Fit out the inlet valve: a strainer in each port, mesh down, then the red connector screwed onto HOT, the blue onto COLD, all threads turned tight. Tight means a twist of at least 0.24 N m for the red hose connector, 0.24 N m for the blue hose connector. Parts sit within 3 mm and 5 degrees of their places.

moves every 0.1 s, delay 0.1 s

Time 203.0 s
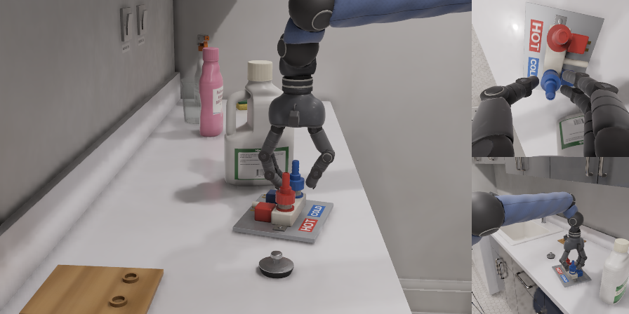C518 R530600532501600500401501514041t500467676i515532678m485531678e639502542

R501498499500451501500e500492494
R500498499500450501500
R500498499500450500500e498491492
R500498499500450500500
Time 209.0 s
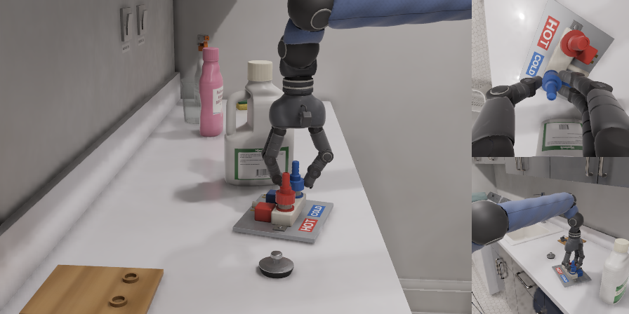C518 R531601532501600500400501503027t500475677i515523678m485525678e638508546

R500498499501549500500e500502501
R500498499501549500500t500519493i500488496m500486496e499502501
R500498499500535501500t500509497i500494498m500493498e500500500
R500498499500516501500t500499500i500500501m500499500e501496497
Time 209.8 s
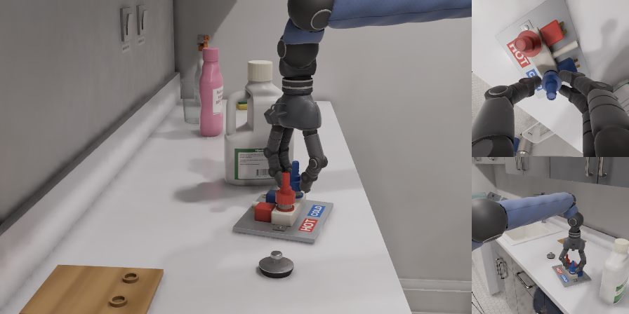C518 R530601532501600500436501577032t500472677i515525678m485527678e638506544

R501498499500454500500t500495500i500505500m500503500
R501498499500451500500t500497500m500502500e500492495
R501499500500450500500
R500498500500450501500e500492494
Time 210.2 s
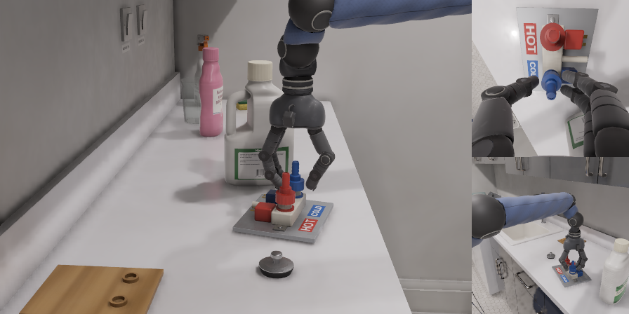C518 R531601532501600500404501529042t500467677i515531678m485531678e638503543

R501499500499450500500
R501498499499451500500e499492493
R500498499500450500500
R500498499500451500500e498491493
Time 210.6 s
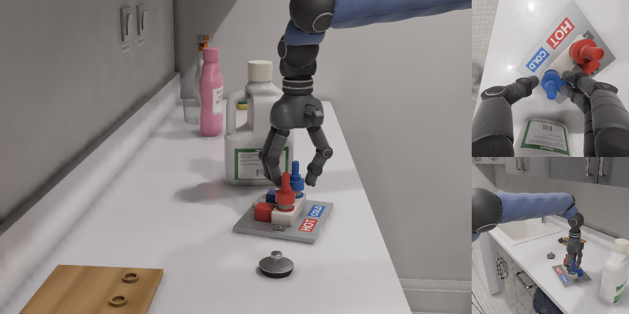C518 R531601533501600500410501457042t500467677i515531678m485531678e639499540

R500498500500451500500
R499498499500450501500e499491492
R500499499499450501500
R500498498499451500500
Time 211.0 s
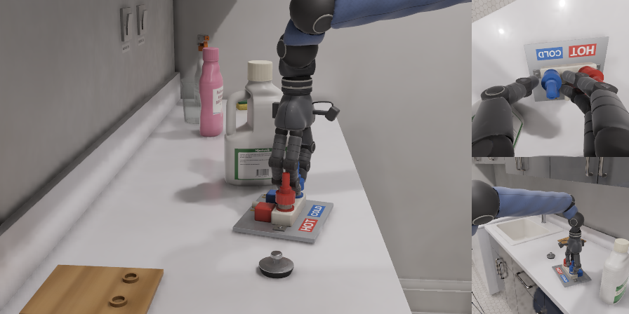C518 R530601533501600500462501408042t500467677i515531678m485531678e639495536

R500498499500450500500e496497496
R499498499500450500500e497500499
R500498498500451500500e497502501
R500498498500451500500e498502501
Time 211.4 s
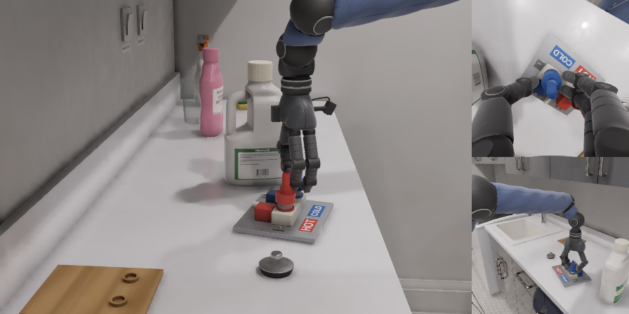C518 R530601533501600500533500406042t500467677i515531678m485531678e639492534

R500498498500451500500e498502501
R500499498500450500500e498502501
R500499498499450500500e498502501
R500498498499451500500e498503501
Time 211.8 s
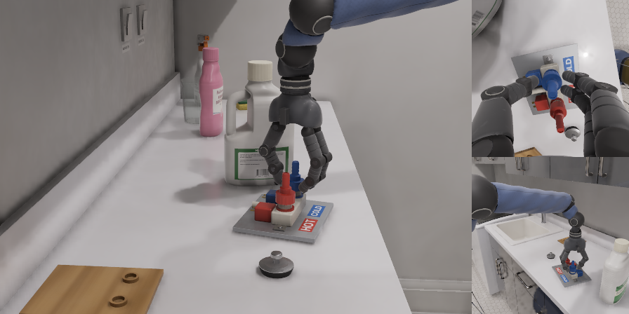C518 R529601533501600500587499452042t500467677i515531678m485531678e638492534

R500498498500451501500e499503501
R501498497500450501500e499502501
R502498497500450500500t500506500i500494500m500495500e498502502
R501498498500451500500e497502502
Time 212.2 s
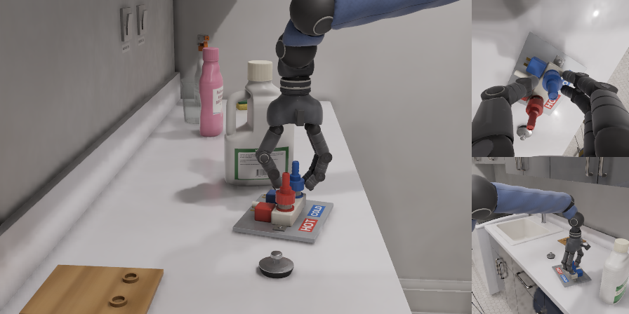C518 R529601533500600500598499522042t500467677i515531678m485531678e639492533

R501499498499457500500t500506500m500495500
R501499498499474500500t500506500i500494500m500495500e498503501
R501498498500491500500t500502499i500498499m500499500
Rt500509497i500492497m500494498
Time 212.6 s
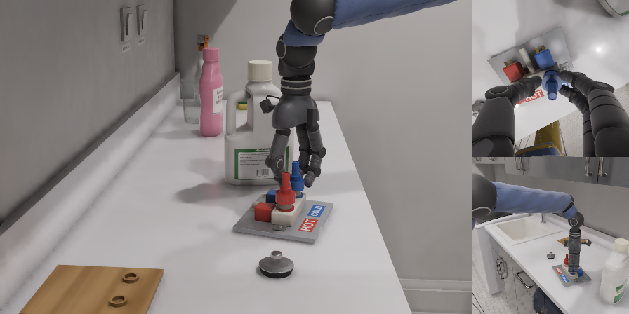C518 R530601532501600500569500572031t500473677i515526679m485527678e639492533

Rt500516494i500487495m500489496
R500499499500507500500t500518493i500486495m500487495e497508507
R500498499500525500500t500520492i500484495m500485495
R500498500501541500500
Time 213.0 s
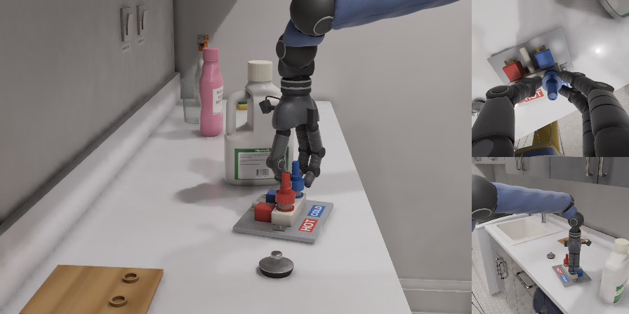C518 R530601532501600500571499570027t500475676i515525678m485525677e638493534

R500498500501549500500t500523491i500481494m500482495
R500498499501551500500t500526489i500479493m500480493
R501498499501550500500t500528487i500476491m500477492
R501498499500550500500t500528487e498512508
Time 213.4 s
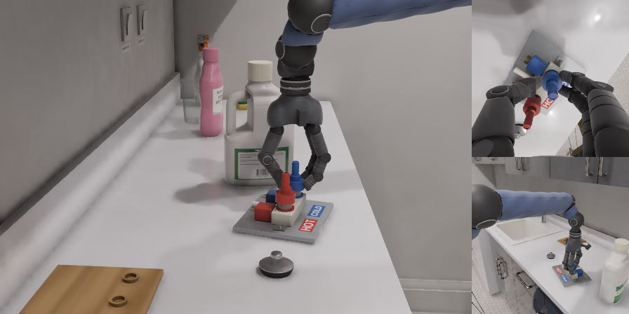C518 R529601533501600500599499512026t500476676i515525678m485525678e638499539

R501498499500551500500m500478492
R501498499501551500500
R501499499501550500500e497511507
R501499499501550500500
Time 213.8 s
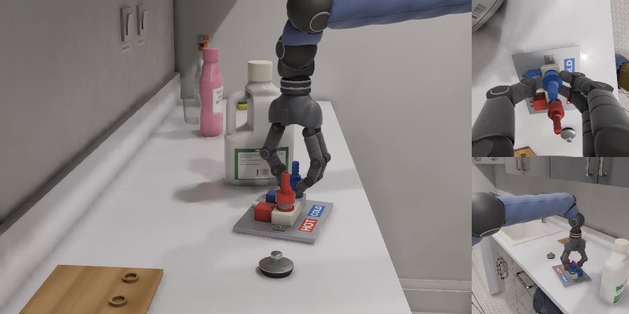C518 R529601533501600500581499442026t500476676i515524678m485525677e638503542

R501499498501551500500
R501499498501550500500e498511506
R501499498500548500500
R501499498500548500500e498507504
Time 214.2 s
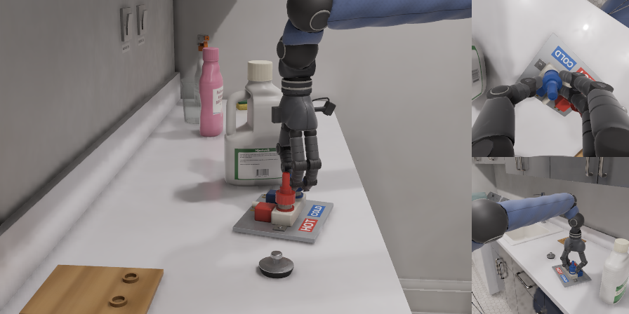C518 R530601533501600500521500402026t500476676i515524678m485524677e638507545

R501499498501548500500
R501500498501548500500e498503502
R500500498501548500500e498502501
R500501497501549500500e498502500
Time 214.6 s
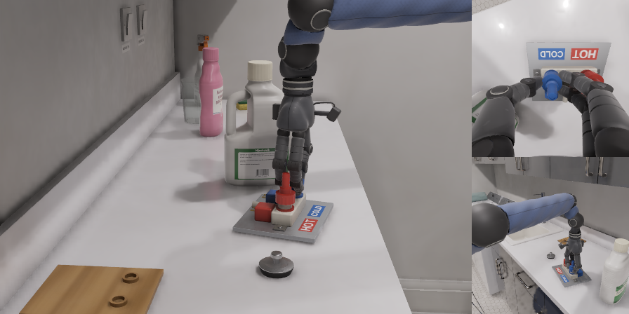C518 R530601533500600500453500412026t500476676i515524678m485524677e638509546

R500501497500547500500e499492494
R500501498500544500500i500479492e500487491
R499501499501538500500e499487491
R499502500501534500500i500483494m500477492e499491493
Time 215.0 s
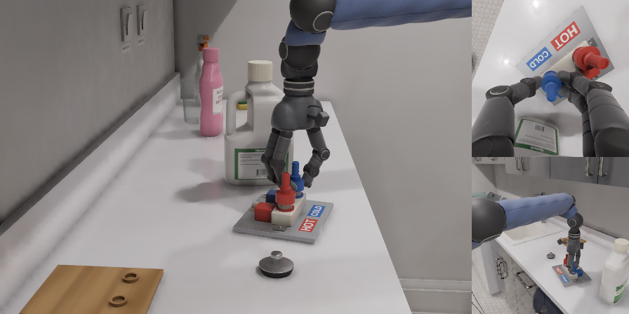C518 R531602532501600500409501459025t500475676i515520677m485525677e639505544

R499502501500527500500
R500501503500521500500t500530487i500487495m500475491
R501501503500514500500t500529487i500490496
hold
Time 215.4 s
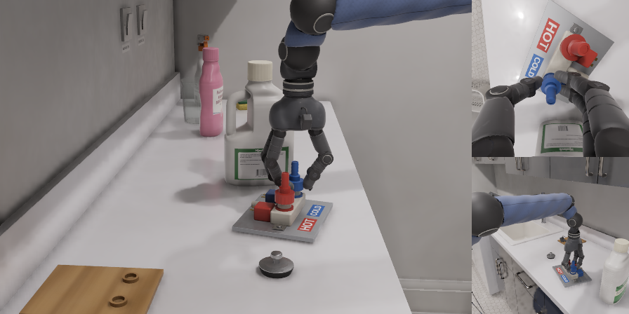C518 R530602532500600500400500496024t500475676i515516676m485527677e639503542

Rt500527488i500492497
R500501501
hold
hold
hold
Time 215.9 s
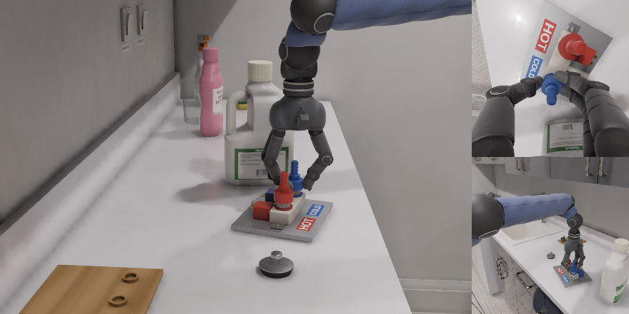C518 R530602532500600500400500502023t500476676i515516676m485527677e639504543

hold
R501500501t500519493i500495498m500481495
R501499502t500506498i500498499m500494499
R501498503t500499500i500501500m500501500
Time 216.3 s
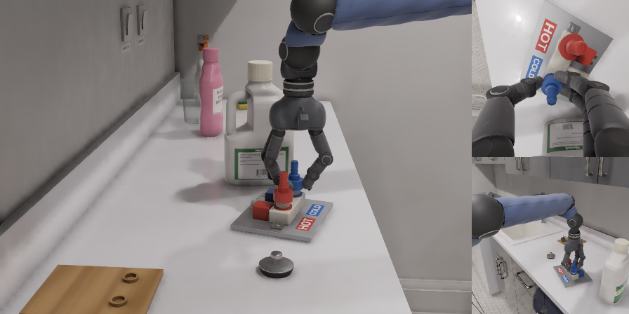C518 R530602532500600500400500502023t500476676i515516676m485527678e639504543

R501497503t500498500i500502500m500502500
R501497504t500497500i500503500m500503500e498498498
R502496504t500500501i500504502m500499500
Rt500511497i500495499m500490498
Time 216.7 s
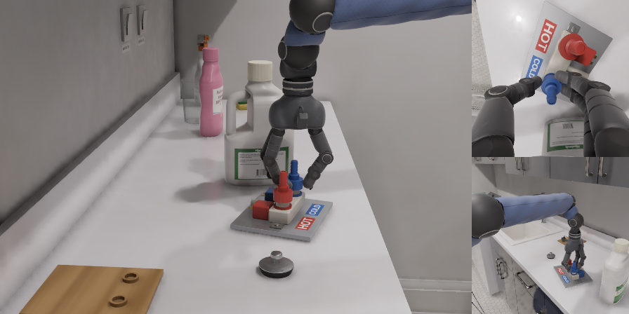C518 R530601533500600500400500502029t500473676i515518676m485530678e639503543

R501497501t500523492i500485495m500481495
Rt500529487i500477491m500476492
R501498500
R501500500m500477492
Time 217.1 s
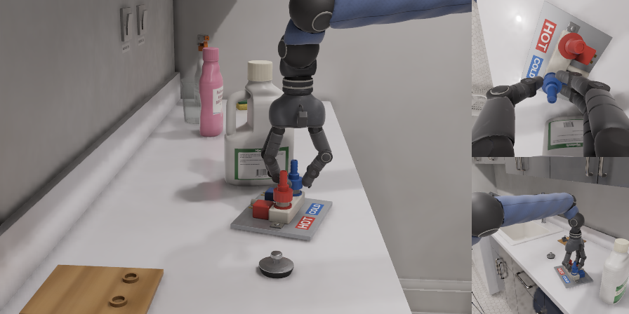C518 R530601534501600500400501503024t500477676i515518677m485528678e639503542

R501501500500500500500t500526489i500480492
R501502500500503500500t500525489
R501504500500506500500i500481493m500478493
R501504499500509499500t500524490
R501503499500512499500i500482493
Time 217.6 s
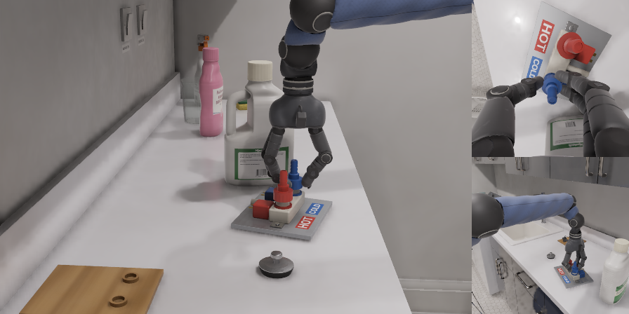C518 R530601534500600500400500508023t500477675i515517677m485528677e639503543

R501503500501514499500i500484494
R502503500501514499500
R502503500500512499500t500523491i500487496m500480494
R502503500500510500500t500522491i500488496e498503502
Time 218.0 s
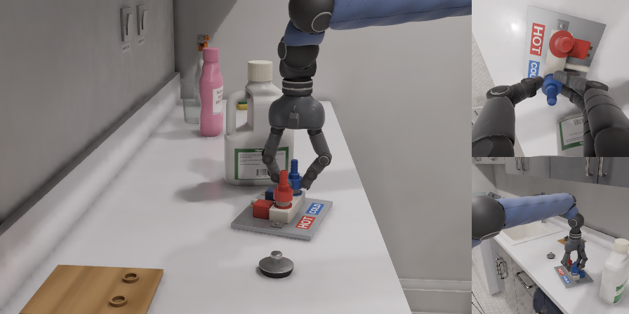C518 R530602534500600501403500526022t500477675i515514676m485528677e639505544

R502503500500507500500i500489496
Ri500490496
Ri500491497
hold
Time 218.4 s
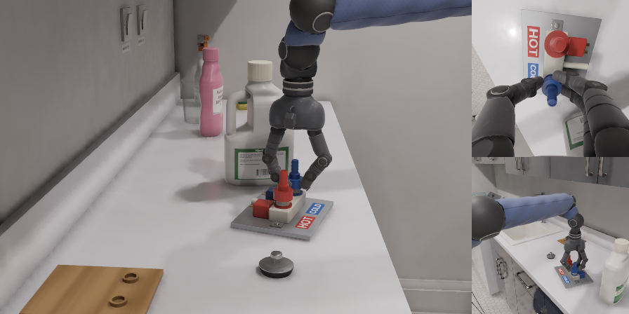C518 R530602534500600500406500535021t500477675i515513676m485529677e639505544

Rt500516494i500494498m500484496
R501501500500500499500t500505498i500498499m500494499
R501499499t500499500i500501500m500501500
Rt500498500i500502500m500502500
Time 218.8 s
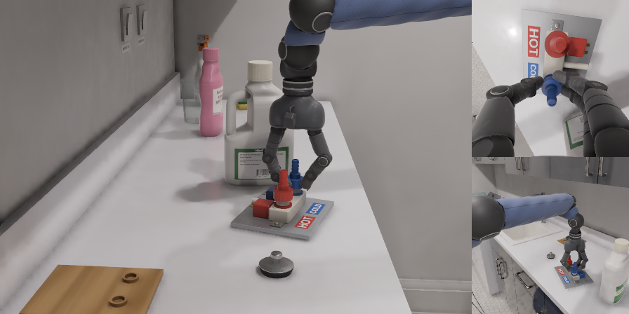C518 R530602534500600500406500535023t500476676i515514676m485529678e639505544

Rt500497500i500503500m500503500
R501499499500499500500t500497500i500504500m500504500
Rt500489500i500520501m500510500
Rt500491501i500524502m500508501
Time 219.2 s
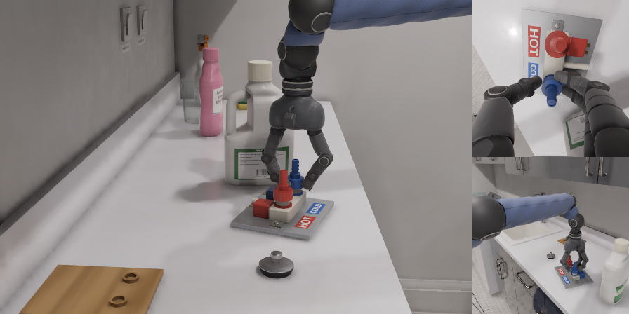C518 R530602534500600500406500534030t500472676i515517676m485533678e639505544

Rt500493501i500519502m500503501
Ri500507501m500498500
R500497498i500500501
R500489498t500499500i500498500e499490492
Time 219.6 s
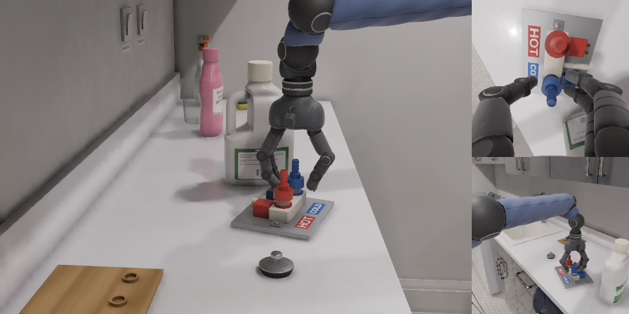C518 R530602534500600500406500534051t500464677i515537678m485538679e639505544

R501479498e501480485
R502468497m500499500e503479485
R503464497502498502500e508484490
R507472496506494508500e525491501
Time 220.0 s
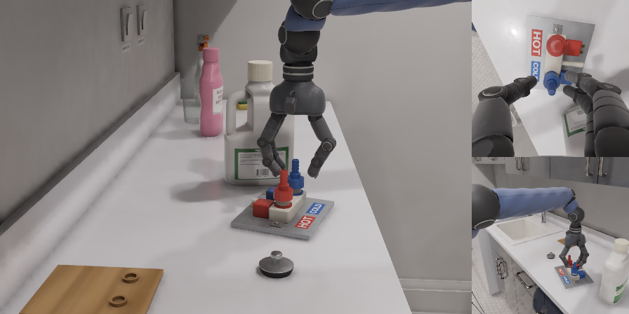C518 R530592533500600501406500534050t500463677i515536678m485536678e640498539

R514483492510490513500t500496500i500504500m500504500
R525487484513489516500t500495500i500505500
R534487476513490516500m500504500
R544486468512494515500e561510516
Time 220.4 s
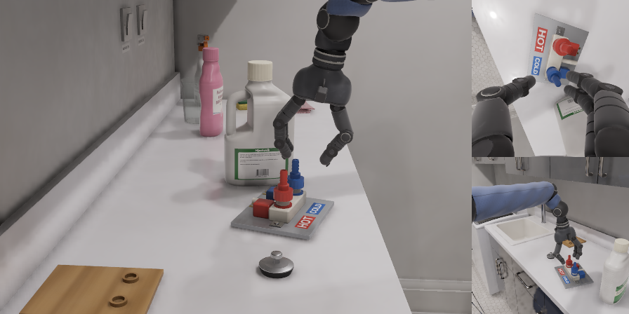C518 R535586531483598512404481521055t500461677i515538678m485538678e657496542

R550486464509498513500e554517517
R548487465507500511500e543523518
R542490472506500509500
R531493479505500506500
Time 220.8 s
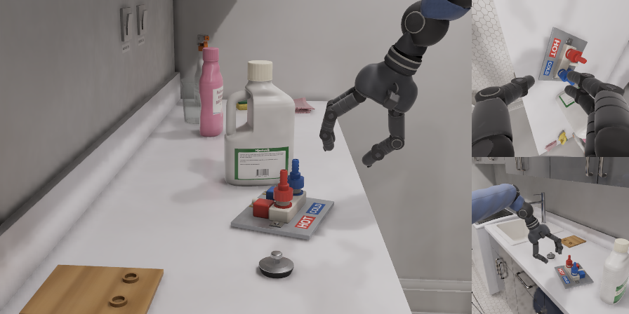C518 R557579516461588526410457511059t500458677i515540678m485540678e680502549

R520494485503500503500
R509496492
R503499497
hold
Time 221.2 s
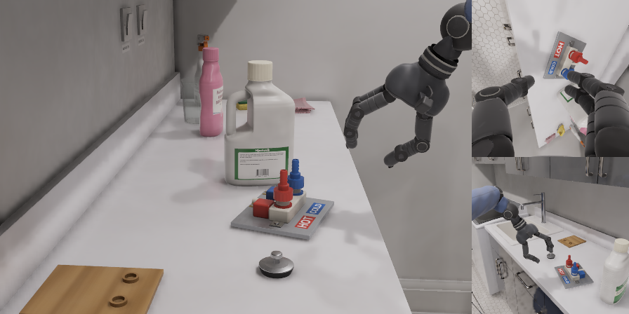C518 R564578511456585530413452509059t500458677i515540678m485540678e687503550

R501499499
hold
hold
R501498498
R501498498
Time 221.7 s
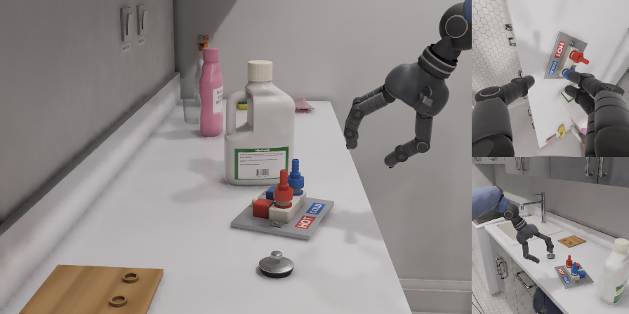C518 R564578511457585529412453509059t500458677i515540678m485540678e687503550

hold
R500498498
hold
hold
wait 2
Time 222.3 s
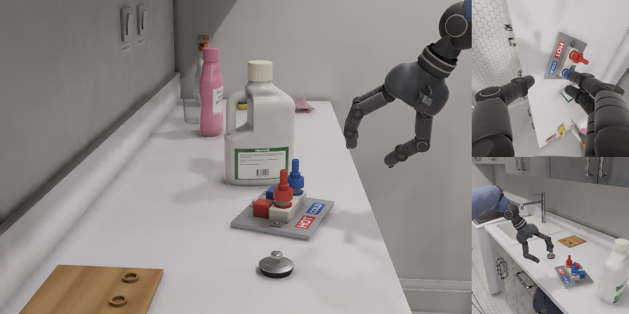C518 R564578511457585529412453509059t500458677i515540678m485540678e686503550

hold
hold
hold
hold
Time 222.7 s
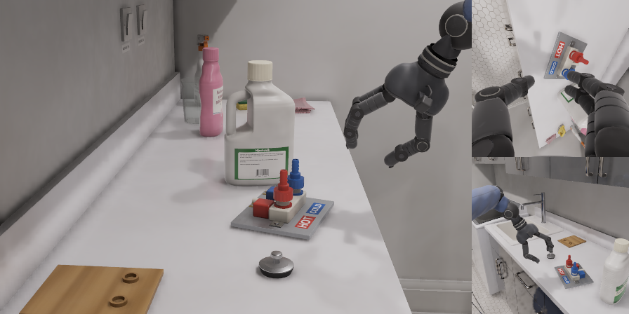C518 R564578511457585529412453509059t500458677i515540678m485540678e686503550

hold
hold
hold
hold
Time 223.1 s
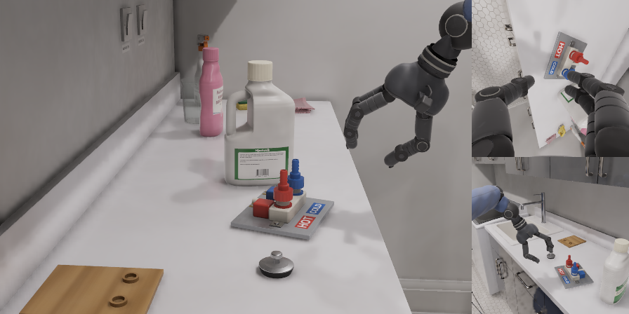C518 R564578511457585529412453509059t500458677i515540678m485540678e686503550

done
